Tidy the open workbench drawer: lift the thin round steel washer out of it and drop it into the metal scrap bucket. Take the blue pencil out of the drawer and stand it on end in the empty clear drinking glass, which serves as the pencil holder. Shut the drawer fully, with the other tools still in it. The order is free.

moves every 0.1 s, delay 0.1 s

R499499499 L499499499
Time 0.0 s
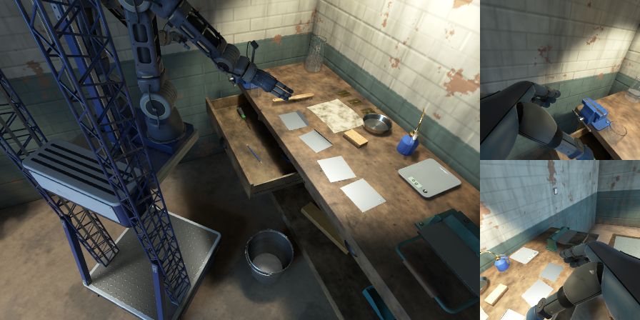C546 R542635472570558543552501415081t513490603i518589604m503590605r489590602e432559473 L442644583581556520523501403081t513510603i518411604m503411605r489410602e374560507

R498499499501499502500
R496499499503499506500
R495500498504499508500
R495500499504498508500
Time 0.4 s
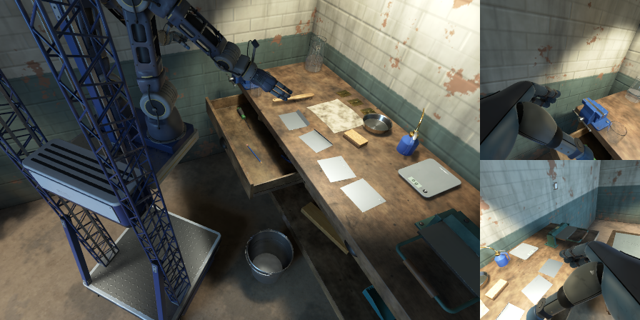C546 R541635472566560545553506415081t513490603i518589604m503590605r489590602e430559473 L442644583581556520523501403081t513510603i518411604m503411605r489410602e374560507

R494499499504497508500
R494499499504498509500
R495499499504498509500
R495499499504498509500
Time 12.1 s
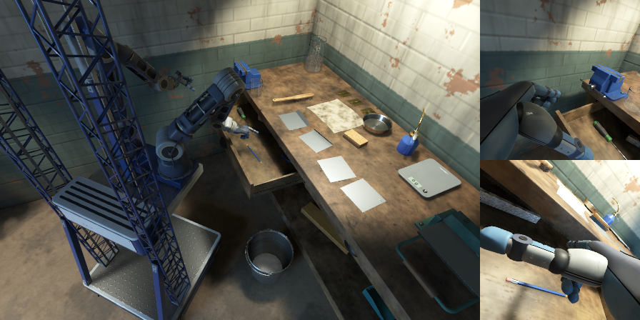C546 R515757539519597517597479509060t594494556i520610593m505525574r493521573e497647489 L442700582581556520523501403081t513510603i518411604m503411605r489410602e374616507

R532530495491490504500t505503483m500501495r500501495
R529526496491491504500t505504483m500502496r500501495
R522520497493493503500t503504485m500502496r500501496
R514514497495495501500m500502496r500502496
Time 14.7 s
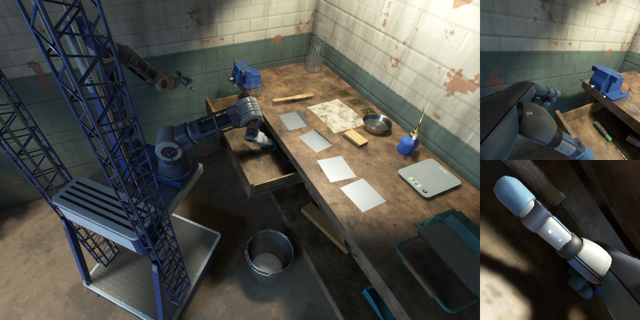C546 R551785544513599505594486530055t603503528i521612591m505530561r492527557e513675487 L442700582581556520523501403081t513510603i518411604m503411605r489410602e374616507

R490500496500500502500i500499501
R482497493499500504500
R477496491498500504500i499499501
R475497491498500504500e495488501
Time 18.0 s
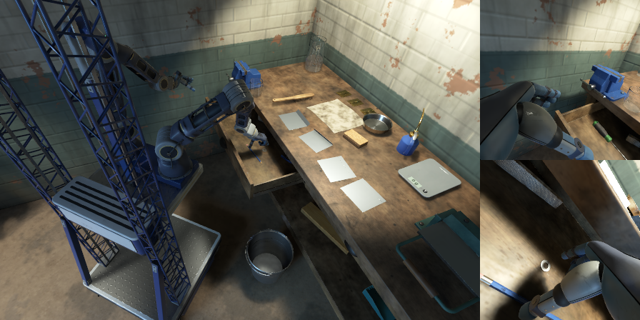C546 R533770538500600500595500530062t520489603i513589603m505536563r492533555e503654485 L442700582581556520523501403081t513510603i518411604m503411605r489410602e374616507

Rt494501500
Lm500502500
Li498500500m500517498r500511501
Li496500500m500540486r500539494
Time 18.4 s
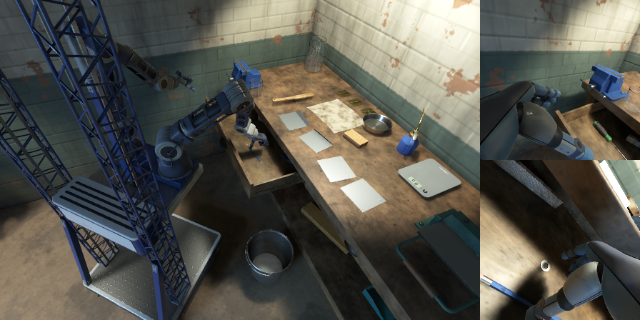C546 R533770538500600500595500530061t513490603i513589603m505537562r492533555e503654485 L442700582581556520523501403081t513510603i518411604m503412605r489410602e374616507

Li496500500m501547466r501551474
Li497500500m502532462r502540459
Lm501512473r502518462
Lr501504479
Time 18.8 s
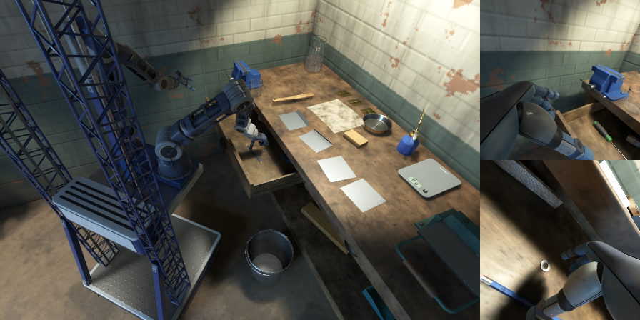C546 R533770538500600500595500530061t513490603i513589603m505537562r492533555e503654485 L442700582581556520523501403061t513510603i513411604m505462569r491465570e374616507

hold
Lr500500497
hold
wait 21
R501500500t500504501i500497501
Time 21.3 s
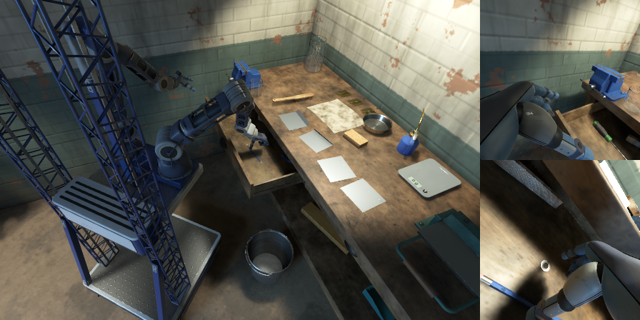C546 R533770538500600500595500530061t513490603i513589603m505537562r492533555e503654485 L442700582581556520523501403061t513511603i513411604m505463563r492467556e374616507

R503502501t500510499i499487497
R504504502t500514494i500482489
R504504502t500514488i500486487
R504504501t500511488i501490491
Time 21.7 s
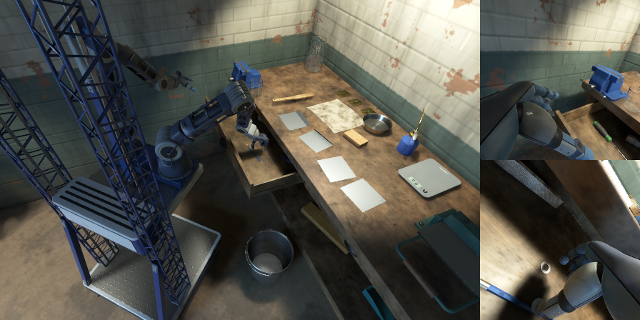C546 R534771538500600500595500530039t513502600i513572597m505537562r492533555e504655485 L442700582581556520523501403061t513511603i513411604m505463563r492467556e374616507

R505504501t500511492i500497497
R505504501t500506497i500496499
R504504502500499500500t500505499i500496500
R504504502t500504499i501495499m500500499
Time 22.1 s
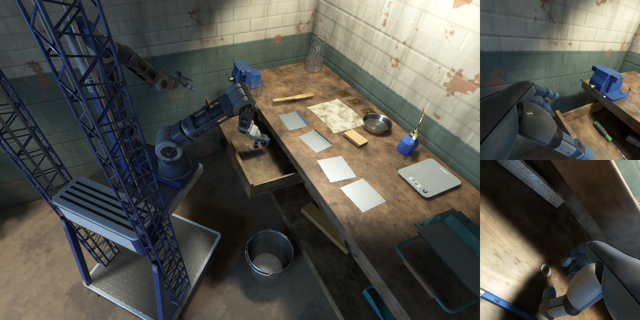C546 R537773539500600500595500530025t513514591i513565591m505537562r492533555e505658486 L442700582581556520523501403061t513511603i513411604m505463563r492467556e374616507

R504504501t500502500i500498500m499500500
R504504501t500505499i501493498m500500499r500501499
R504503502t501499501i500501501m500500501r500501500
R504503502r500500501
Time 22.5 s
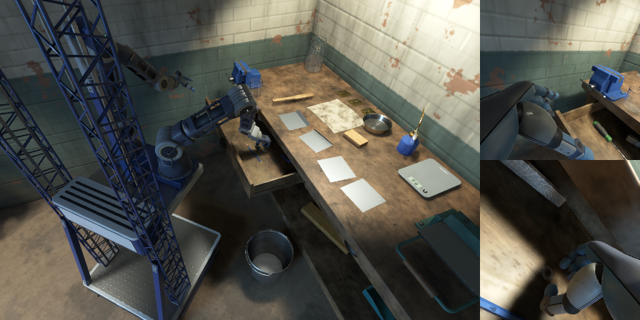C546 R538775540499600500595500531019t513517590i514561591m505537562r492534555e506660486 L442700582581556520523501403061t513511603i513411604m505463563r492467556e374616507

R504503501t500498500
R504503500e501503505
R504503501e501503505
R503506501
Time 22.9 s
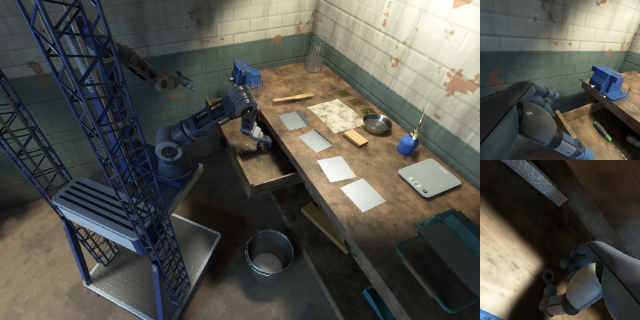C546 R541777541500600500595500531021t514516590i514563592m505537563r492534556e507662488 L442700582581556520523501403061t513511603i513411604m505463563r492467556e374616507

R502509501
R501510500
R500509500
R500507499
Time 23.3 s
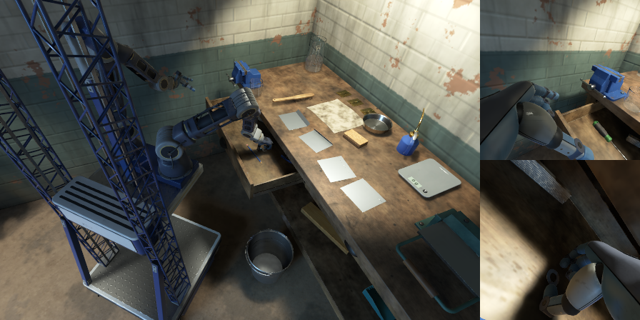C546 R542781541499600500595500531021t513516590i514563592m505537563r492534556e509665488 L442700582581556520523501403061t513511603i513411604m505463563r492467556e374616507

R499505499
R499503499
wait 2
R498501499t501505500i500496501
R498500499
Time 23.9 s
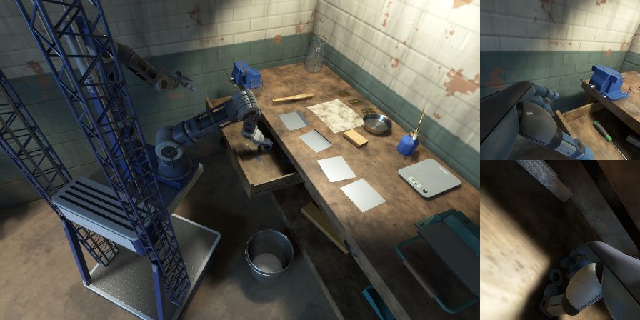C546 R542783541500600500595500531020t513516590i514562591m505537563r492534556e510667488 L442700582581556520523501403061t513511603i513411604m505463563r492467556e374615507

R498500499i500496501
Ri500496501
Rt500502501i500496501
Rt500498501i501496501
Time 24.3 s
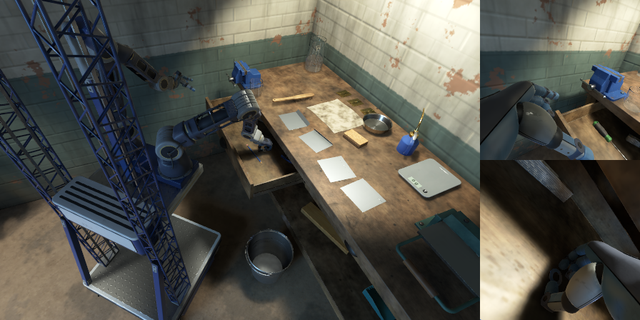C546 R542783541500600500595500531014t514521590i514559591m505537563r492534556e510667488 L442700582581556520523501403061t513511603i513411604m505463563r492467556e374616507

Rt499496500i500495500
hold
Ri501495500
Rt500499500
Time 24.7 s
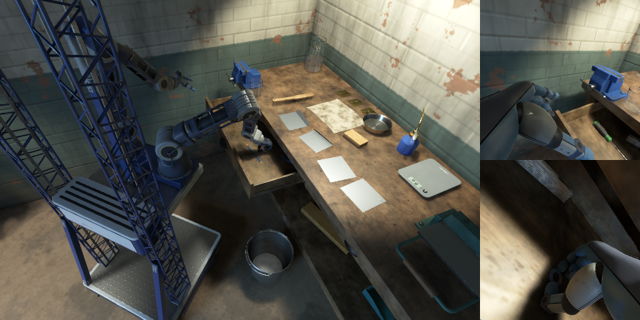C546 R542783541500600500595500531013t514519590i515553591m505537563r492534556e510667488 L442700582581556520523501403061t513511603i513411604m505463563r492467556e374616507

Ri500496501
R499499500t500501500i499500500
R499497500t500504499i500499499m500500498r500500498
R498494499t501505499i501498498m500500497
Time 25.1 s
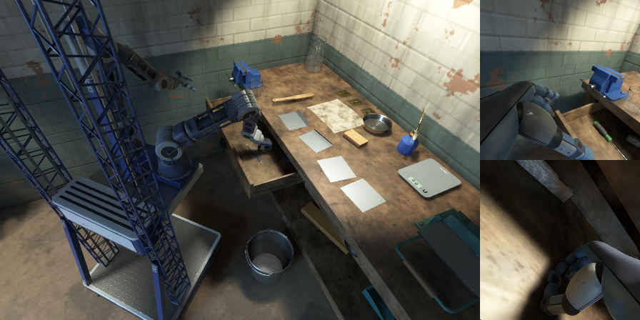C546 R542783541500600500595500531013t514518590i515550591m505537563r492534556e510667488 L442700582581556520523501403061t513511603i513411604m505463563r492467556e374615507

R496491498i501496498r500500497
R494489497t500503499m500500497
R492488497r500500498
R491487496m500500497r500500498
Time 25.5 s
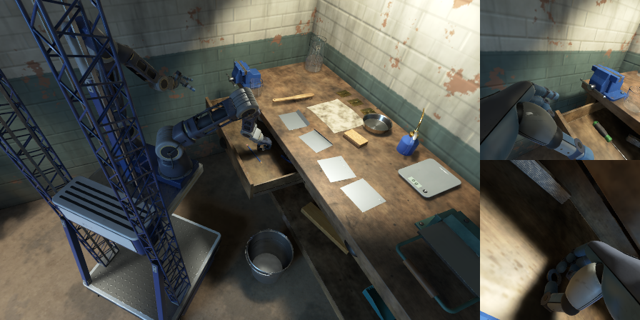C546 R540780541500600500595500531011t514521591i515552592m505537560r492534553e508664488 L442700582581556520523501403061t513511603i513411604m505463563r492467556e374616507

R490486496
R488485495m500500497r500500498
R487484495
R487482495
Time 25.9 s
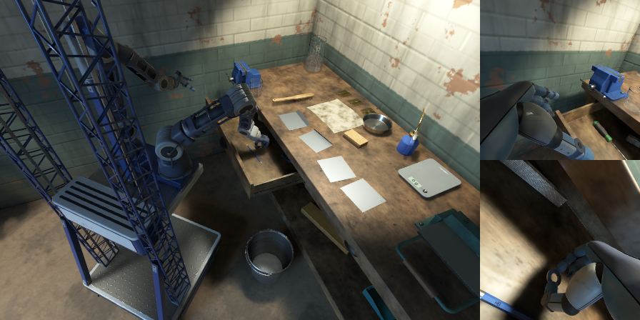C546 R536774539500600500595500531011t514521591i515552592m505537556r492534551e505658486 L442700582581556520523501403061t513511603i513411604m505463563r492467556e374615507

R488482495m500501499r500501499
R490482496
R494484498
R498487499r500501499
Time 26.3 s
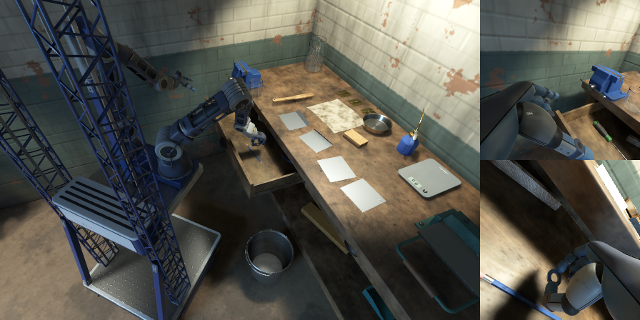C546 R532767537500600500595500531011t514521591i515552592m505537554r492534549e501651485 L442700582581556520523501403061t513511603i513411604m505463563r492467556e374615507

R500493499
R500497499
hold
hold
hold
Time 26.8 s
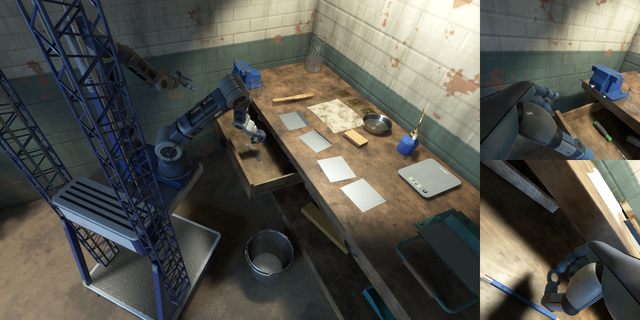C546 R531764537500600500595500531012t514521591i515552592m505538554r492535548e499648484 L442700582581556520523501403061t513511603i513411604m505463563r492467556e374616507

Re506506491
Re511511482
Re512514479
R499498498e511513479 Lt500495501i500505501
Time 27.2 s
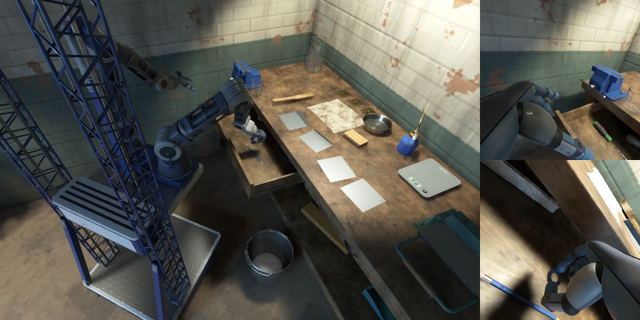C546 R531764537500600500595500531012t514521591i515552592m505538554r492535548e501650480 L442700582581556520523501403061t513511603i513411604m505463563r492467556e374615507

R500495488500501502500e503503479 Lt500490499i500511497
R502492476500501504500 Lt500488494i500514491
R505488465500502506500 Lt500487488i500513487
R508485456500504507500 Lt500489488i500510490
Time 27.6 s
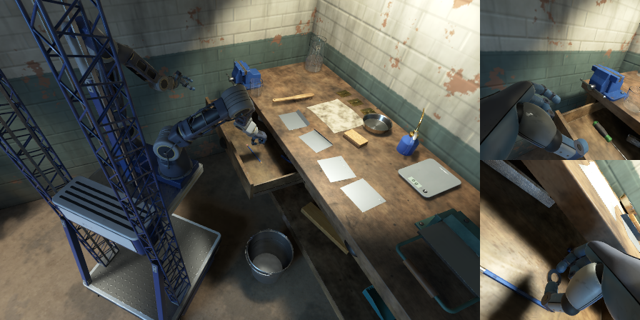C546 R532762532497600500595503530012t514521591i515552592m505538554r492535548e502651471 L442700582581556520523501403045t513500602i513424601m505463563r492467556e374615507

R510483452501504506500 Lt501488492i501510495
R512482451502504505500 Lt501489497i501510499
R513483450503505505500 Lt501490499i501510500
R514484450503506504500 L501500499t501491499i501505500
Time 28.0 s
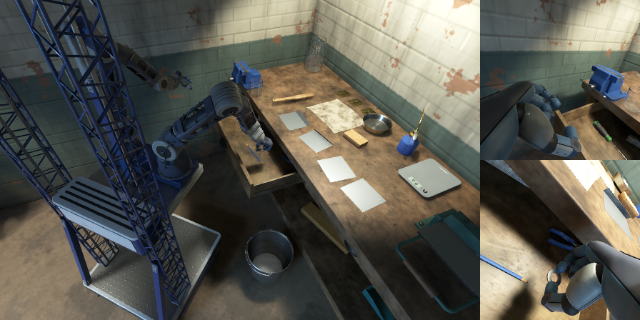C546 R537755511487599502596512524011t514521591i515552592m505538554r492535548e493642460 L442700582581556520523501403021t514484591i514439592m505463563r492467556e374616507

R515486450503506502500 L508504495501503502500t500497500i500501500
R515489450504505501500 L518509491503506505500t500500499i501505498m500500498r500499499
R515493449505505501500 L528515486504510507500t500502500i500502500m500500499r500499500
R516496449506506501500 L534520482505513509500t500498500
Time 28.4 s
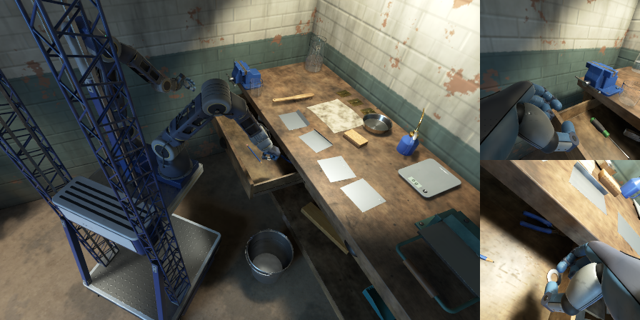C546 R542750492484598508597514517011t514521591i515552592m505538554r492535548e484636454 L446702581579558517519504402014t514479591i514443591m505463562r492466555e376616509

R515500449506506500500t498502498 L536523479506514510500t500495499i500505499
R514506450507505500500 L536524477506514510500t501487495i502513494m501500498r500500498
R513516451508505500500 L536524476506514510500t500497499i500503499m500500501r500501500
R512523455508505500500 L536525475505514510500t500503501i499495502
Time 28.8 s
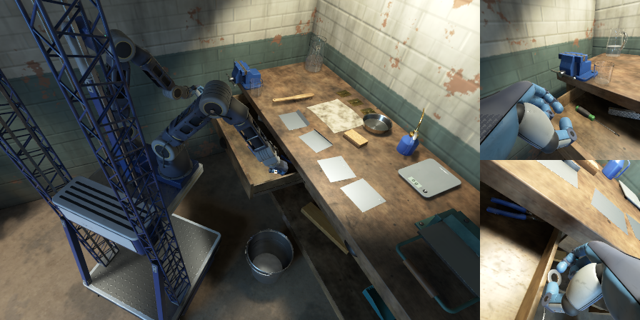C546 R550751469485597520599514510012t513521591i515552592m505538554r492535548e484636452 L463714571571570506495513401001t515471588i516453588m505463561r492466554e388619516

R510531459508505500500e513533457 L535526475505515510500t500506503
R507538464508505500500t500500499i501496499m500500501r500500501 L535527474505515510500
R505543470508505499500m500499502 L536527473505515510500
R503545476508504499500i500496498r500499502 L537527472505514510500
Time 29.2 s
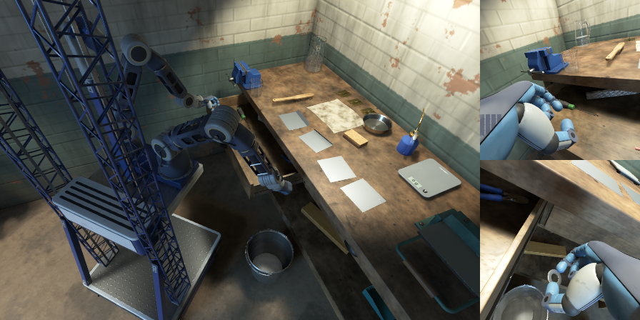C546 R554766453486594532599513504012t513520591i516551592m505538555r492535549e490650436 L478726560560580497472518406010t515476590i515445591m505463562r492467555e402624520

R501548481507504499500 L536527472505514510500
R500550485506504499500e510548474 L537526472505514510500
R498550487506505499500 L537526473505514511500
R497550489505505499500 L537526473505514511500
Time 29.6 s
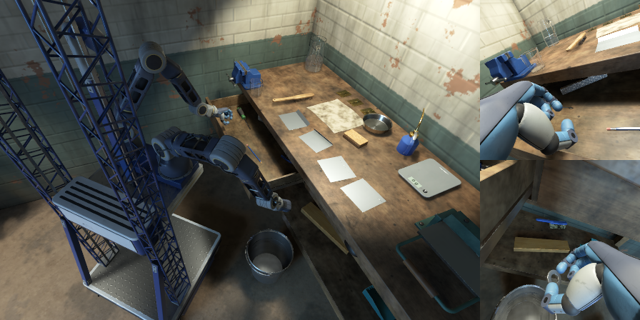C546 R555787446489590542599512500012t513519591i515551592m505537556r492534550e494670421 L494738548546588492450519415010t515477591i515445591m505463562r492467555e417632519

R496551490505506498500 L537525473506513511500
R496551492504506497500 L536524473506513512500
R496551492503506497500 L536523473505513512500
R496551491503507497500e503548497 L536523474505513511500
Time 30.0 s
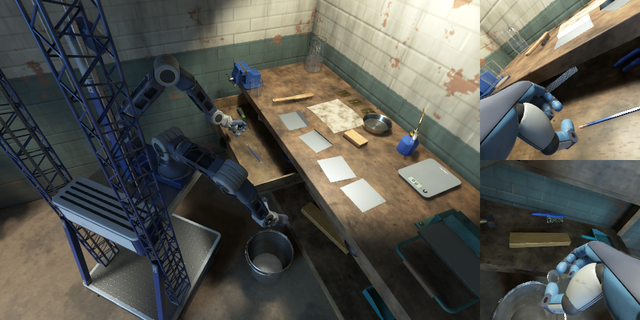C546 R554809442495587549599510492012t513519591i515551592m505537556r492534550e496691413 L510749537528596492431514429010t515477591i515445591m505463562r492467555e431642512

R495551490502507496500e505549503 L535524474505513511500
R495550491501507495500e501550503 L534525475506513511500
R496550490500508494500e495551502 L533526476506513511500
R496550490500509494500 L529526478505512510500
